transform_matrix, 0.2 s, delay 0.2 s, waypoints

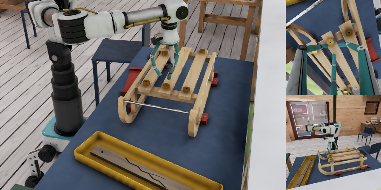R 599 -245 228, 0 0 -100, -48 88 0, 41, tips 0 -27 198, 24 12 199, -22 15 199. Base. Camera 795 -1445 907, -20 82 -54, 97 24 1
matrix: -0.878 -0.478 0.000 0.599 -0.478 0.878 0.000 -0.245 0.000 0.000 -1.000 0.228; gripper: 0.041; thumb: 0.000 -0.027 0.198; index: 0.024 0.012 0.199; middle: -0.022 0.015 0.199
base: 0.000 0.000 0.000

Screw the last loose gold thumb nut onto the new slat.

matrix: -0.066 -0.998 -0.003 0.585 -0.998 0.066 0.001 -0.183 -0.001 0.003 -1.000 0.230; gripper: 0.046; thumb: 0.000 -0.028 0.199; index: 0.026 0.014 0.199; middle: -0.024 0.016 0.199
